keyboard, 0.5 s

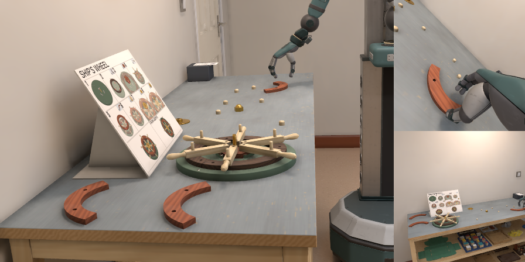R 339 362 2233, 0 100 0, -99 0 17, 48, tips 15 15 124, 24 78 125, 6 78 125. Base. Camera 417, -2 25 97, 100 7 0

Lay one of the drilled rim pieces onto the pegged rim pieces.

> f33
